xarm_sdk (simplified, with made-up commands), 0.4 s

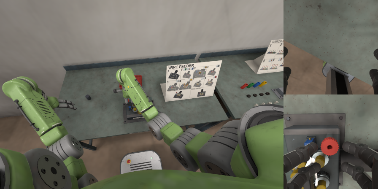R 503 22 131, 0 0 -100, 100 1 0, 37, tips 18 -27 147, 18 26 146, -18 25 146, -18 -25 146. L 419 424 218, 0 0 -100, 49 -87 0, 126, tips 18 74 147, 18 -74 147, -18 -74 147, -18 74 147. Base. Head -8 58. Camera 102 -8 830, 52 -8 -85, -14 -99 0
right.set_servo_cartesian([503.0, 22.2, 131.0, 180.0, -0.2, 90.4])
right.set_gripper_position(249)
right.move_thumb(18.2, -27.2, 146.7)
right.move_index(18.4, 25.8, 146.3)
right.move_middle(-18.4, 24.7, 146.5)
right.move_ring(-18.4, -25.0, 146.5)
left.set_servo_cartesian([418.7, 423.6, 218.3, 180.0, 0.0, 29.2])
left.set_gripper_position(850)
left.move_thumb(18.4, 74.0, 146.6)
left.move_index(18.4, -74.1, 146.5)
left.move_middle(-18.4, -74.1, 146.5)
left.move_ring(-18.4, 74.1, 146.5)
base.move(0.0, 0.0, 0.0)
head.move(-8.1, 58.0)

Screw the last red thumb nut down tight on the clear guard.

right.set_servo_cartesian([507.1, 22.5, 131.3, 180.1, -0.1, 105.9])
right.set_gripper_position(244)
right.move_thumb(18.2, -26.8, 146.7)
right.move_middle(-18.4, 25.5, 146.4)
right.move_ring(-18.4, -25.2, 146.5)
left.set_servo_cartesian([418.7, 423.6, 218.4, 180.0, 0.0, 29.2])
base.move(0.1, 0.0, 0.0)
head.move(-8.2, 57.8)
